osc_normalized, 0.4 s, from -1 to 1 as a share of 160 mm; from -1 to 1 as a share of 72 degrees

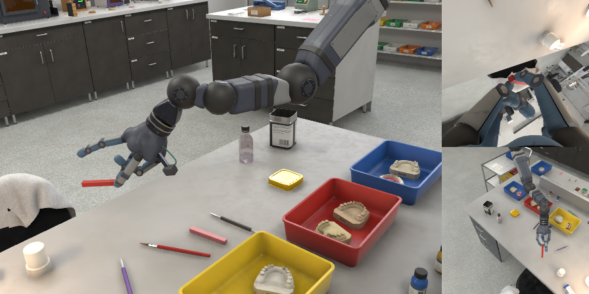R 573 -311 144, 45 -46 -77, 54 -55 64, 54, tips 0 28 101, 12 -2 148, 0 98 141, -13 -2 148. Camera 1025 466 600, -64 -64 -41, -69 72 -5

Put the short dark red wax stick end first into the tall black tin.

[0.000, -0.002, 0.235, 0.000, 0.000, 0.000, 0.28, 0.000, 0.000, 0.000, 0.000, 0.000, 0.000, 0.000, 0.000, 0.000, 0.000, 0.000, 0.000]
